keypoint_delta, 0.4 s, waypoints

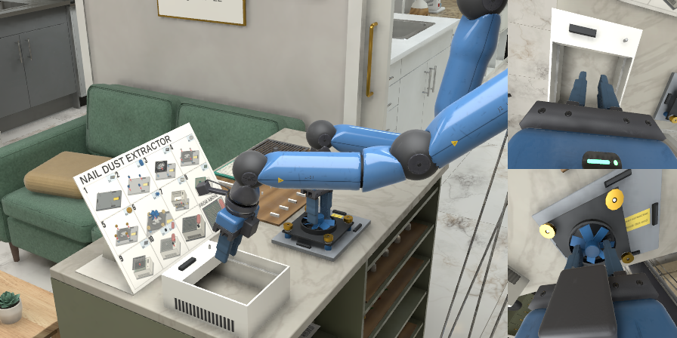R 157 796 1493, 0 100 0, 71 0 71, 40. L -71 733 1214, -26 95 17, 54 -1 84, 24. Base. Camera 864, -1 40 91, 100 2 0

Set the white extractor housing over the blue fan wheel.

R501487502500499500500499500 L509503520 B500500500
